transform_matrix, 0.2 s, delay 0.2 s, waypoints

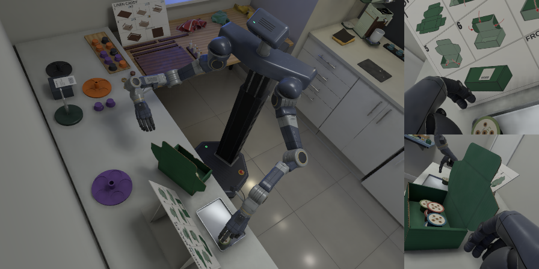R 529 -260 154, -2 42 -91, 55 76 34, 24, tips 15 27 124, 21 67 125, 5 66 125, -13 67 122, -28 69 109. L 692 360 85, 13 0 -99, -99 1 -13, 76, tips 15 -1 125, 24 -92 126, 6 -92 125, -10 -40 66, -21 -39 60. Base. Camera 1215 356 1334, -56 -26 -79, -60 78 16
right matrix: -0.836 0.549 -0.017 0.529 0.493 0.763 0.418 -0.260 0.243 0.341 -0.908 0.154; gripper: 0.024; thumb: 0.015 0.027 0.124; index: 0.021 0.067 0.125; middle: 0.005 0.066 0.125; ring: -0.013 0.067 0.122; little: -0.028 0.069 0.109
left matrix: -0.012 -0.991 0.130 0.692 -1.000 0.012 -0.005 0.360 0.003 -0.130 -0.992 0.085; gripper: 0.076; thumb: 0.015 -0.001 0.125; index: 0.024 -0.092 0.126; middle: 0.006 -0.092 0.125; ring: -0.010 -0.040 0.066; little: -0.021 -0.039 0.060
base: 0.000 0.000 0.000

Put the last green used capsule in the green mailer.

right matrix: -0.839 0.543 -0.026 0.529 0.486 0.771 0.411 -0.261 0.243 0.332 -0.911 0.154; thumb: 0.014 0.027 0.125; index: 0.021 0.066 0.125; little: -0.028 0.070 0.109
left matrix: -0.012 -0.991 0.136 0.705 -1.000 0.012 -0.001 0.371 0.000 -0.136 -0.991 0.056; gripper: 0.075; thumb: 0.014 -0.002 0.125; middle: 0.006 -0.091 0.125; ring: -0.010 -0.040 0.065
